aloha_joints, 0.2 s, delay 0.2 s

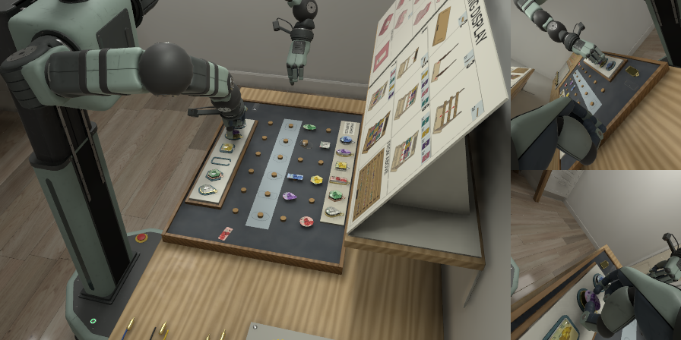R joints 106 9 54 109 16 -4 -88, 361 87 45, 1 0 -100, -11 99 0, 8, tips 15 24 91, 15 53 92, 5 37 55, -8 35 49. L joints 124 51 23 87 21 -51 -128, 476 315 84, 0 0 -100, -2 100 0, 0, tips 18 -37 68, 15 -40 104, 5 -37 63, -8 -34 56. Torso joints 763. Base. Camera 705 -895 805, -21 73 -65, 97 26 -3
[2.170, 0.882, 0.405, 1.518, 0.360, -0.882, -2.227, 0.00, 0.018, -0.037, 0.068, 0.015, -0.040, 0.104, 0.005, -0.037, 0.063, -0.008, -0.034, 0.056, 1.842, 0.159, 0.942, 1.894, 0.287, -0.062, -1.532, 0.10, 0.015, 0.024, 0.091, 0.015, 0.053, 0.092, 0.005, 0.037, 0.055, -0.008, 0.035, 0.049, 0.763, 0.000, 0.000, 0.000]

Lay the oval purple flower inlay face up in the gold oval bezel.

[2.171, 0.882, 0.405, 1.519, 0.360, -0.882, -2.227, 0.00, 0.018, -0.038, 0.068, 0.015, -0.040, 0.104, 0.005, -0.036, 0.063, -0.008, -0.034, 0.056, 1.833, 0.163, 0.942, 1.910, 0.292, -0.011, -1.492, 0.00, 0.015, 0.028, 0.089, 0.016, 0.050, 0.091, 0.005, 0.037, 0.054, -0.008, 0.035, 0.048, 0.763, 0.000, 0.000, 0.000]
